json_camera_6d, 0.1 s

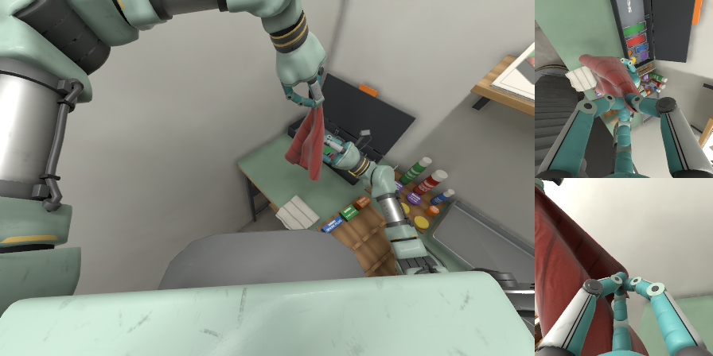R 154 -129 600, -84 -55 5, 5 1 100, 0, tips 0 -3 147, -4 7 143, -10 -2 148. L 105 -182 437, 43 34 84, 51 -86 8, 0, tips 0 10 144, 3 -4 142, -7 -4 143. Base. Head -3 56. Camera 1492, 0 -55 -83
{"right": {"position": [0.154, -0.129, 0.600], "rotation": [0.545, -0.838, -0.020, 0.054, 0.011, 0.998], "gripper": 0.000, "thumb": [0.000, -0.003, 0.147], "index": [-0.004, 0.007, 0.143], "middle": [-0.010, -0.002, 0.148]}, "left": {"position": [0.105, -0.182, 0.437], "rotation": [-0.744, -0.389, 0.544, 0.510, -0.856, 0.085], "gripper": 0.000, "thumb": [0.000, 0.010, 0.144], "index": [0.003, -0.004, 0.142], "middle": [-0.007, -0.004, 0.143]}, "base": [0.000, 0.000, 0.000], "head": [-0.053, 0.979]}

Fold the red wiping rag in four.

{"right": {"position": [0.154, -0.129, 0.600], "rotation": [0.545, -0.838, -0.021, 0.054, 0.011, 0.998], "gripper": 0.043, "thumb": [0.000, 0.026, 0.126], "index": [-0.026, -0.015, 0.118], "middle": [0.029, -0.016, 0.115]}, "left": {"position": [0.105, -0.182, 0.437], "rotation": [-0.743, -0.390, 0.544, 0.510, -0.856, 0.084], "gripper": 0.019, "thumb": [0.000, -0.011, 0.130], "index": [-0.018, 0.011, 0.121], "middle": [0.018, 0.010, 0.122]}, "base": [0.000, 0.000, 0.000], "head": [-0.053, 0.979]}
